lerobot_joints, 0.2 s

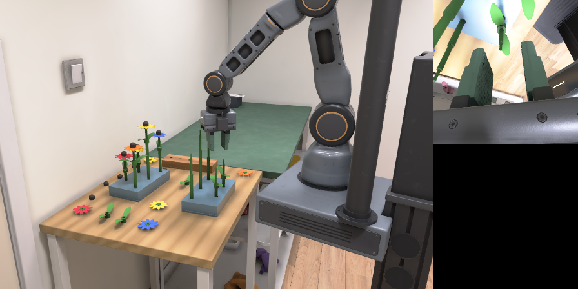R joints -13 6 132 0 42 53, 373 74 195, 1 0 -100, -63 -78 0, 32. Torso joints 534. Base. Camera -198 960 544, 52 -80 -31, -84 -55 1
{"j1.pos": -13.5, "j2.pos": 5.6, "j3.pos": 131.7, "j4.pos": -0.5, "j5.pos": 42.4, "j6.pos": 52.9, "grip.pos": 34, "t1.pos": 534.0, "forward.pos": 0.0, "left.pos": 0.0, "turn_left.pos": 0.0}

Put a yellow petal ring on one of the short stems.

{"j1.pos": -19.3, "j2.pos": 8.5, "j3.pos": 122.9, "j4.pos": 0.1, "j5.pos": 48.7, "j6.pos": 60.3, "grip.pos": 75, "t1.pos": 534.0, "forward.pos": 0.1, "left.pos": 0.0, "turn_left.pos": 0.0}
